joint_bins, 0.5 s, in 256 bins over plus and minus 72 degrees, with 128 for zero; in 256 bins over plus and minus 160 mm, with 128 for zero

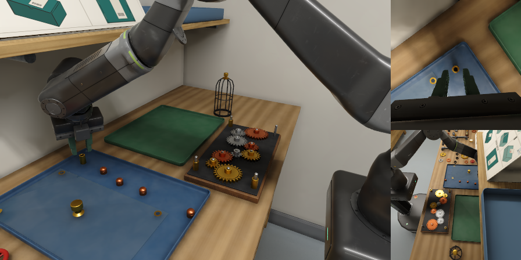R joints -15 67 54 -20 46 58, 792 81 60, 30 -17 -94, -50 -86 0, 27. Torso joints 465. Camera 263 483 428, 38 -81 -45, -90 -44 4

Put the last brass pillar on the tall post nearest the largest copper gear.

129 133 125 128 126 128 62 128
